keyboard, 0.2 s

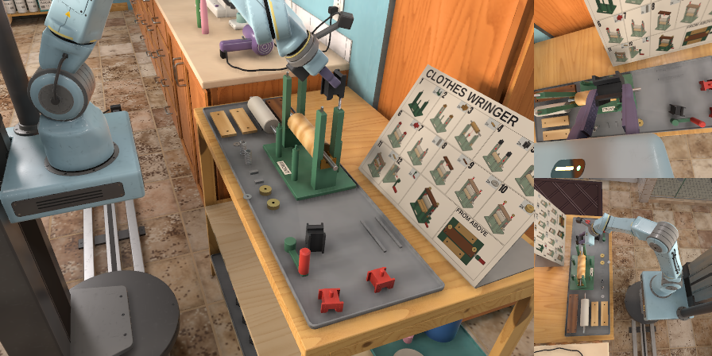R 133 349 821, 67 71 23, 33 0 -95, 33. Base. Camera 644, 0 58 81, 100 -1 0

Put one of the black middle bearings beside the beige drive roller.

> f12 x10
